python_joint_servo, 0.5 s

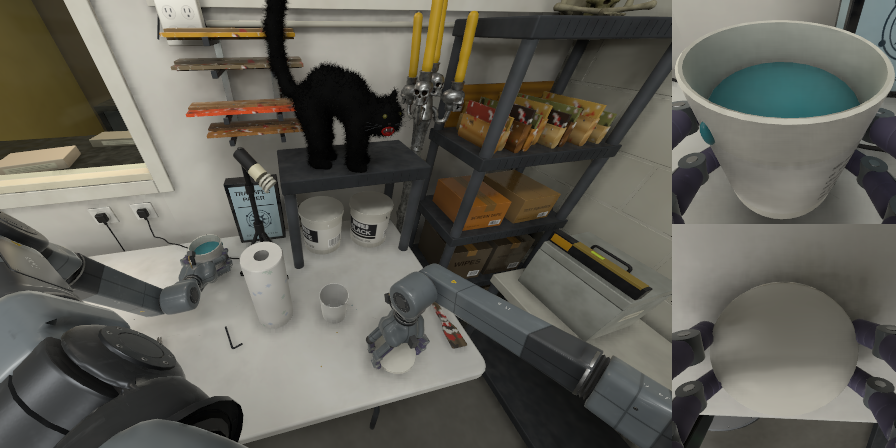R joints 65 18 -91 82 -113 78 -73, 510 89 774, 1 1 -100, 77 -64 0, 105, tips 23 -63 176, 22 62 176, -22 62 176, -22 -62 176. L joints 22 95 -92 83 -48 -48 -95, 444 818 810, 70 62 -34, 66 -75 1, 96, tips 22 57 175, 22 -59 176, -22 -57 176, -22 57 176. Torso joints 674. Head 32 38. Camera 125 49 1509, 67 42 -62, 53 -85 0
right.servo_j([1.134, 0.307, -1.592, 1.435, -1.975, 1.355, -1.268])
right.gripper.move(0.105)
right.move_thumb(0.023, -0.063, 0.176)
right.move_index(0.022, 0.062, 0.176)
right.move_middle(-0.022, 0.062, 0.176)
right.move_ring(-0.022, -0.062, 0.176)
left.servo_j([0.383, 1.651, -1.603, 1.455, -0.831, -0.834, -1.665])
left.gripper.move(0.096)
left.move_thumb(0.022, 0.057, 0.175)
left.move_index(0.022, -0.059, 0.176)
left.move_middle(-0.022, -0.057, 0.176)
left.move_ring(-0.022, 0.057, 0.176)
torso.move(0.674)
head.move(0.560, 0.662)

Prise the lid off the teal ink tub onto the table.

right.servo_j([1.115, 0.300, -1.605, 1.413, -1.991, 1.327, -1.273])
right.gripper.move(0.091)
right.move_thumb(0.022, -0.017, 0.168)
right.move_index(0.025, -0.005, 0.158)
right.move_middle(-0.019, -0.004, 0.158)
right.move_ring(-0.019, 0.004, 0.159)
left.servo_j([0.366, 1.579, -1.609, 1.389, -0.822, -0.861, -1.662])
left.gripper.move(0.082)
left.move_thumb(0.022, 0.013, 0.167)
left.move_index(0.021, 0.006, 0.156)
left.move_middle(-0.023, 0.008, 0.155)
left.move_ring(-0.023, -0.006, 0.156)
head.move(0.561, 0.663)
